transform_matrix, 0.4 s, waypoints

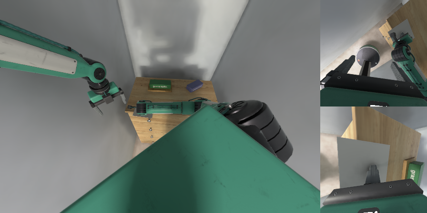R 608 -250 16, 52 -28 -81, 71 -39 59, 0. L 499 -46 318, 0 0 -100, 0 -100 0, 110. Camera 113 -46 745, 47 -35 -81, -60 -80 0
right matrix: 0.479 0.706 0.522 0.608 0.878 -0.387 -0.282 -0.250 0.003 0.593 -0.805 0.016; gripper: 0.000
left matrix: 1.000 0.002 0.000 0.499 0.002 -1.000 0.001 -0.046 0.000 -0.001 -1.000 0.318; gripper: 0.110

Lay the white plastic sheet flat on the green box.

right matrix: 0.480 0.712 0.513 0.605 0.877 -0.389 -0.281 -0.249 -0.001 0.585 -0.811 0.020
left matrix: 1.000 0.001 0.000 0.499 0.001 -1.000 0.001 -0.046 0.000 -0.001 -1.000 0.317
